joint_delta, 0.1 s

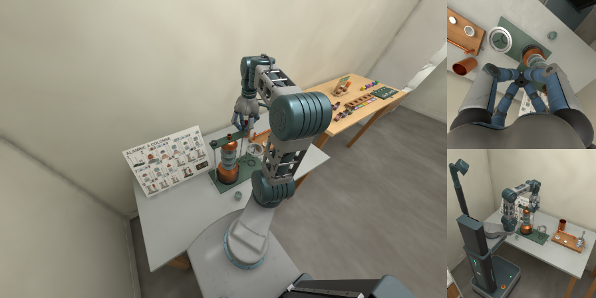R joints 62 -43 -4 101 0 82 -95, 430 -245 380, 0 0 -100, 23 97 0, 21, tips 0 -20 156, 20 0 156, 0 20 156, -21 0 156. Torso joints 587. Base. Camera 7 123 837, 57 -34 -75, -51 -86 0

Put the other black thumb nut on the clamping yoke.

R499498500504504496499485t500518491i471500482m500469480r529500482 B500500500
